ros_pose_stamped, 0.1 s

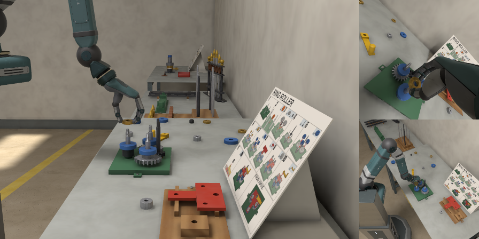R 278 -362 145, 0 0 -100, 48 -88 0, 31, tips 16 23 124, 23 70 125, 6 69 125. Base. Camera -705 -1114 437, 85 48 -23, 50 -87 1
pose: {position: {x: 0.2782, y: -0.3622, z: 0.1451}, orientation: {x: -0.969, y: -0.248, z: -0.002, w: 0.001}}
gripper: {position: 0.0314}
thumb: {thumb_x: 0.0155, thumb_y: 0.0229, thumb_z: 0.1243}
index: {index_x: 0.0235, index_y: 0.0695, index_z: 0.1251}
middle: {middle_x: 0.0064, middle_y: 0.0691, middle_z: 0.1255}
base: {forward: 0.0000, left: 0.0000, turn_left: 0.000}

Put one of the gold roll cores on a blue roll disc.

pose: {position: {x: 0.2708, y: -0.3685, z: 0.1375}, orientation: {x: -0.971, y: -0.241, z: -0.002, w: -0.001}}
gripper: {position: 0.0165}
thumb: {thumb_x: 0.0162, thumb_y: 0.0320, thumb_z: 0.1225}
index: {index_x: 0.0232, index_y: 0.0655, index_z: 0.1242}
middle: {middle_x: 0.0063, middle_y: 0.0640, middle_z: 0.1235}
